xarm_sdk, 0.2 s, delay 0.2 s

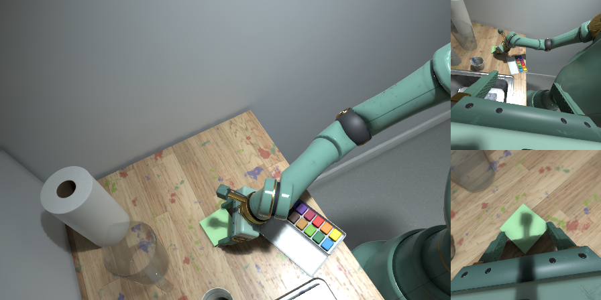R 562 -332 932, 50 -32 -81, -50 -86 3, 84. L 432 84 1283, -17 -79 -59, -99 15 8, 110. Camera 612 -18 1752, -15 -52 -84, -89 44 -11
right.set_servo_cartesian([561.8, -331.7, 931.9, 177.8, -36.2, -28.9])
right.set_gripper_position(647)
left.set_servo_cartesian([432.3, 84.1, 1283.1, 172.4, -53.8, -92.4])
left.set_gripper_position(850)

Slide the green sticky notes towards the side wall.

right.set_servo_cartesian([573.1, -384.7, 932.7, 178.1, -36.3, -30.8])
right.set_gripper_position(646)
left.set_servo_cartesian([432.4, 84.3, 1283.0, 172.4, -53.8, -92.4])
